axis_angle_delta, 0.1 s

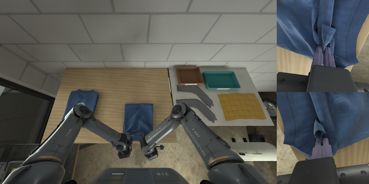R 165 -86 35, 42 -1 -91, 90 -3 42, 3. L 170 88 36, 42 -1 -91, -90 3 -42, 6. Base. Head 0 69. Camera 216 0 924, 36 0 -93, 0 -100 0

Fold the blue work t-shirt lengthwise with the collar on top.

right position: -0.4 0.0 -0.5; rotation: 0.85 0.39 0.35 0.2; gripper: 0.0
left position: -0.4 0.1 -0.5; gripper: 0.5
